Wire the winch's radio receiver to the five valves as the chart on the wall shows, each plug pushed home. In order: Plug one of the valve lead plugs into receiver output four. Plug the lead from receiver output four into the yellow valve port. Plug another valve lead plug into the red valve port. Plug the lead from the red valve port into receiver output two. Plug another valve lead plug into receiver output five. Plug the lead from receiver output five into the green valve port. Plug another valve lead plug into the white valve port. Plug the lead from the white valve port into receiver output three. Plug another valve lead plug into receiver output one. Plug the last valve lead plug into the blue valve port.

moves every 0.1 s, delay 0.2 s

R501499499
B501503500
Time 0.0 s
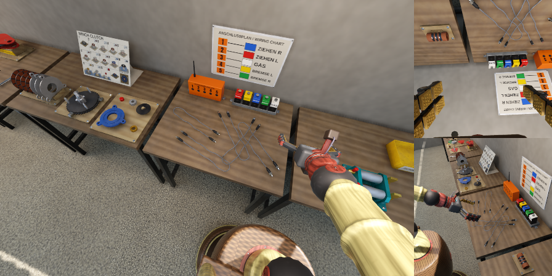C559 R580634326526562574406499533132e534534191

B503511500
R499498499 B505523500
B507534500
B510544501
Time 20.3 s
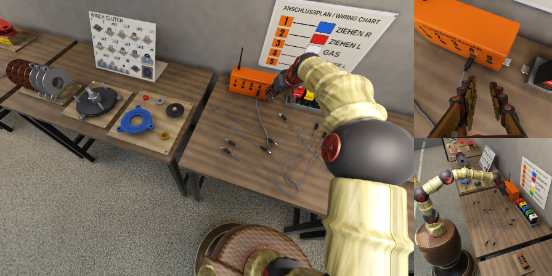C559 R576655403492590544599501517025e557559275

R521504485499482499500
R521503484498481499500
R521503484497481499500
R521504485496482498500
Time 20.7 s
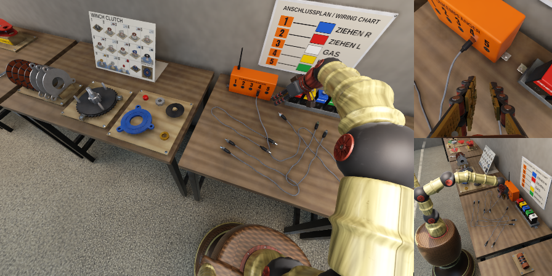C559 R585657397481590539590501543025e563561275

R520504485496483497500
R518503486497484497500
R514501489498488498500
R509500493499493499500
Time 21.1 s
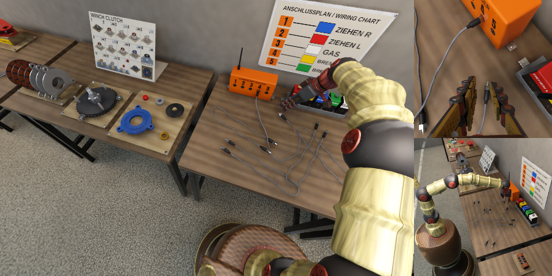C559 R593660390474592528575501566025e569563278

R504500496499497499500
hold
hold
hold
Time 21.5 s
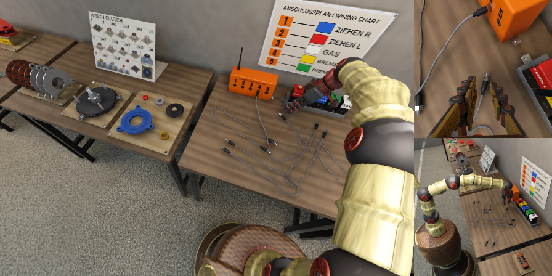C559 R596660388473593524568501573025e572565280

R501502499500502500500
R501507499500506500500
R500512498500510500500
R500514498501514500500
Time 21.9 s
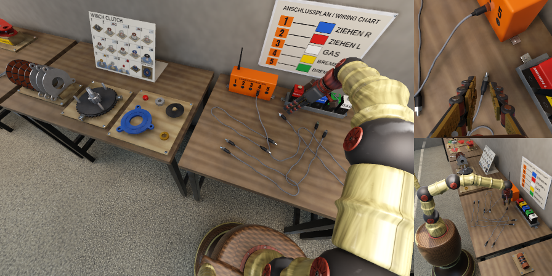C559 R597661388474593524570501571025e572565280

R500515498501515500500
R501516498500513500500
R501517499500508500500
R500516499500504500500
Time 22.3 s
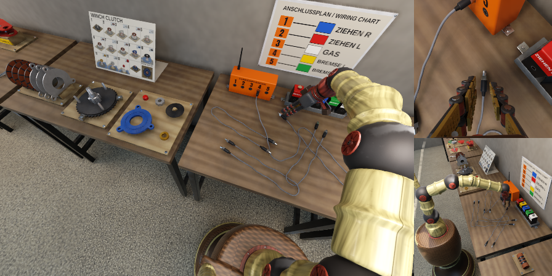C559 R597668388479593529583501556025e570565278

R500514498
R500511498
R500508499
R500504499
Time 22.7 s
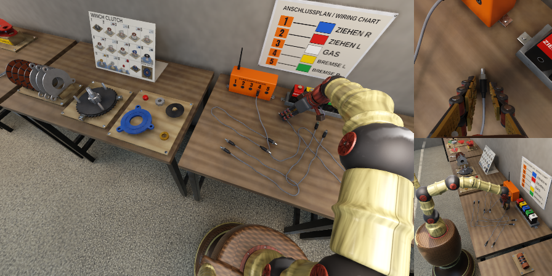C559 R597676388481593530586501551025e570567279

R500501499
R500501499500500500475
hold
hold
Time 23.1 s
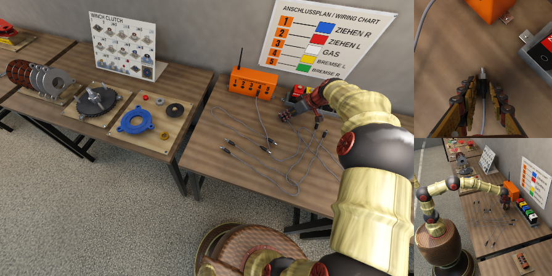C559 R597677388481593530586501551025e571568280

hold
hold
hold
hold
